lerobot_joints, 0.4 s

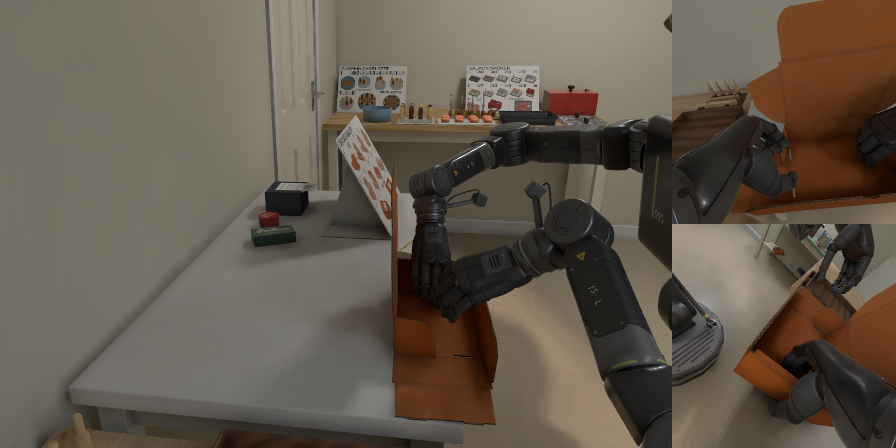R joints 85 45 -91 98 -73 58 130, 450 -119 819, 0 -5 -100, -7 100 -5, 48, tips 15 16 124, 21 79 125, 4 78 125, -12 78 121, -27 81 110. L joints 44 39 -44 140 27 -94 89, 420 94 914, 18 -46 -87, -96 -26 -7, 36, tips 14 -21 124, 21 -72 125, 4 -73 125, -13 -73 122, -28 -75 109. Torso joints 232. Base. Camera 500 881 1330, 15 -93 -35, -99 -15 -1
{"right_j1.pos": 84.5, "right_j2.pos": 45.1, "right_j3.pos": -90.7, "right_j4.pos": 98.1, "right_j5.pos": -73.5, "right_j6.pos": 58.1, "right_j7.pos": 130.5, "right_grip.pos": 50, "right_thumb_x.pos": 15.1, "right_thumb_y.pos": 15.6, "right_thumb_z.pos": 124.1, "right_index_x.pos": 20.7, "right_index_y.pos": 79.0, "right_index_z.pos": 125.1, "right_middle_x.pos": 3.9, "right_middle_y.pos": 78.0, "right_middle_z.pos": 125.2, "right_ring_x.pos": -12.3, "right_ring_y.pos": 78.2, "right_ring_z.pos": 121.4, "right_little_x.pos": -27.1, "right_little_y.pos": 80.5, "right_little_z.pos": 109.5, "left_j1.pos": 44.4, "left_j2.pos": 39.2, "left_j3.pos": -43.6, "left_j4.pos": 140.5, "left_j5.pos": 26.9, "left_j6.pos": -93.8, "left_j7.pos": 89.4, "left_grip.pos": 37, "left_thumb_x.pos": 14.5, "left_thumb_y.pos": -21.4, "left_thumb_z.pos": 123.9, "left_index_x.pos": 21.2, "left_index_y.pos": -72.1, "left_index_z.pos": 125.0, "left_middle_x.pos": 4.3, "left_middle_y.pos": -72.6, "left_middle_z.pos": 125.1, "left_ring_x.pos": -12.5, "left_ring_y.pos": -73.1, "left_ring_z.pos": 122.0, "left_little_x.pos": -27.6, "left_little_y.pos": -75.2, "left_little_z.pos": 109.3, "t1.pos": 231.7, "forward.pos": 0.0, "left.pos": 0.0, "turn_left.pos": 0.0}

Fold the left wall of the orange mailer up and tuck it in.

{"right_j1.pos": 84.2, "right_j2.pos": 44.6, "right_j3.pos": -91.7, "right_j4.pos": 97.8, "right_j5.pos": -74.9, "right_j6.pos": 57.8, "right_j7.pos": 131.2, "right_grip.pos": 56, "right_thumb_x.pos": 15.2, "right_thumb_y.pos": 15.3, "right_thumb_z.pos": 124.3, "right_index_x.pos": 21.6, "right_index_y.pos": 89.2, "right_index_z.pos": 126.1, "right_middle_x.pos": 3.0, "right_middle_y.pos": 79.4, "right_middle_z.pos": 126.4, "right_ring_x.pos": -12.2, "right_ring_y.pos": 78.0, "right_ring_z.pos": 121.3, "right_little_x.pos": -27.0, "right_little_y.pos": 80.1, "right_little_z.pos": 109.4, "left_j1.pos": 46.3, "left_j2.pos": 46.3, "left_j3.pos": -43.3, "left_j4.pos": 141.2, "left_j5.pos": 36.5, "left_j6.pos": -84.3, "left_j7.pos": 72.8, "left_grip.pos": 37, "left_thumb_x.pos": 14.6, "left_thumb_y.pos": -21.6, "left_thumb_z.pos": 123.9, "left_index_x.pos": 21.6, "left_index_y.pos": -71.4, "left_index_z.pos": 124.8, "left_middle_x.pos": 4.4, "left_middle_y.pos": -72.4, "left_middle_z.pos": 125.0, "left_ring_x.pos": -12.5, "left_ring_y.pos": -72.9, "left_ring_z.pos": 122.0, "left_little_x.pos": -27.5, "left_little_y.pos": -74.6, "left_little_z.pos": 109.2, "t1.pos": 231.2, "forward.pos": 0.0, "left.pos": 0.0, "turn_left.pos": 0.0}
